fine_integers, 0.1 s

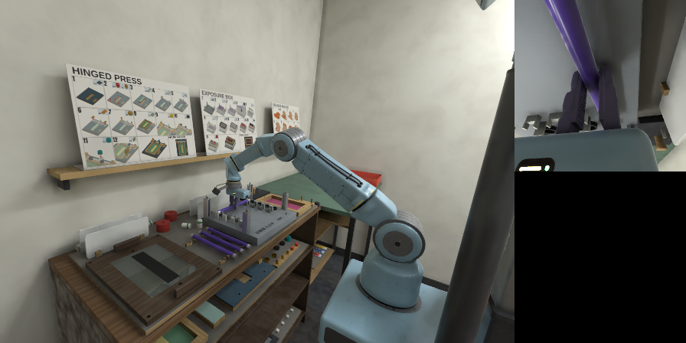R 703 -67 869, 0 -1 -100, 100 -1 0, 14. Base. Camera 63 704 1254, 54 -81 -21, -82 -57 6
70281,-6656,86857,22252,22087,-103,1429,0,0,0

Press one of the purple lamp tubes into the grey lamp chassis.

70414,-6611,86858,22249,22087,-103,2929,1,-2,1
